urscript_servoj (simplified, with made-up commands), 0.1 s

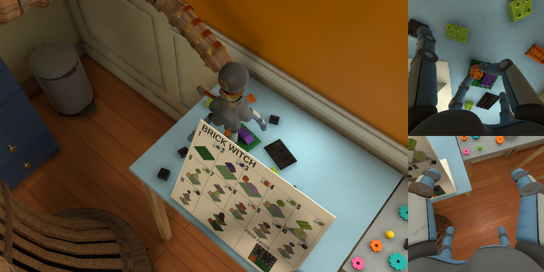R joints 26 16 0 122 19 -112 101, 646 -417 236, 49 9 -87, -36 -89 -29, 195, tips 0 -110 179, 109 0 179, 0 109 179, -109 0 179. L joints 39 78 -116 92 76 -65 -35, 671 192 46, -1 0 -100, 6 100 0, 25, tips 0 23 178, 124 0 174, 0 -21 178, -116 0 177. Torso joints 425. Base. Camera 460 -470 1198, 10 50 -86, 97 -22 -2
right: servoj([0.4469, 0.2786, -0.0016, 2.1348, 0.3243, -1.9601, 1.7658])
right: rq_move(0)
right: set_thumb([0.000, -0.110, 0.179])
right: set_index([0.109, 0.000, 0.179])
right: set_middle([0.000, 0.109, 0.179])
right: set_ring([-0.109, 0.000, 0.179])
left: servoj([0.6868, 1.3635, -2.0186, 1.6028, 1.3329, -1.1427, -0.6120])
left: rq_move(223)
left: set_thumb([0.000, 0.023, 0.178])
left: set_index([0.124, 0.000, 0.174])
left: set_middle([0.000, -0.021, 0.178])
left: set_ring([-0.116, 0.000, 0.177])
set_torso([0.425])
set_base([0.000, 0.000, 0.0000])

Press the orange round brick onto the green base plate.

right: servoj([0.4469, 0.2789, -0.0015, 2.1338, 0.3245, -1.9597, 1.7656])
left: servoj([0.6912, 1.3620, -2.0215, 1.6091, 1.3219, -1.1383, -0.6024])
left: rq_move(242)
left: set_thumb([0.000, -0.003, 0.162])
left: set_index([0.130, 0.000, 0.170])
left: set_middle([0.000, 0.015, 0.152])
set_base([0.000, 0.000, -0.0003])
